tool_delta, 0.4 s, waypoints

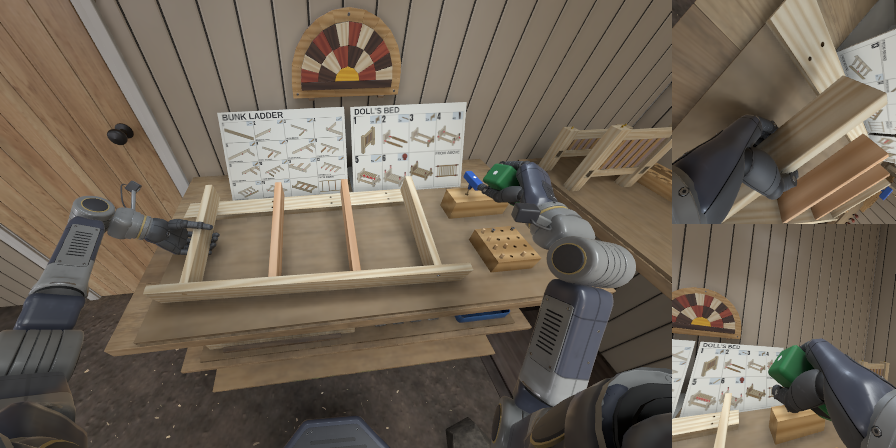R 327 310 437, -29 55 79, 40 -67 62, 0, tips 17 34 124, 21 48 115, 5 38 112, -10 43 114, -27 58 106. L -341 488 454, 99 10 11, 13 -95 -27, 35, tips 17 -23 122, 21 -77 124, 5 -69 124, -11 -74 120, -27 -92 108. Base. Head -4 45. Camera 1395, 0 71 71, 100 0 0

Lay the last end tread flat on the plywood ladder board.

R551442521508483470500t498520494i499487493m500498499r500493495l504490497 L503487501501499491485t503452479i499530492m500514495r500510498l500501500 B500500500
